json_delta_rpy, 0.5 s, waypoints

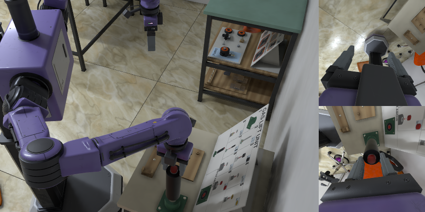R 498 -366 247, 0 0 -100, 90 -43 0, 44. L 449 163 351, 0 0 -100, 0 -100 0, 94. Base. Camera 429 -909 1106, 3 68 -73, 100 -6 -1

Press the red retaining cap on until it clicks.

{"right": {"position": {"x": -16.8, "y": 8.1, "z": 43.3}, "grip": 0.89}, "left": {"position": {"x": 0.1, "y": 0.2, "z": -0.1}}, "base": {"forward": 0.2, "left": 0.0, "turn_left": 0.0}}
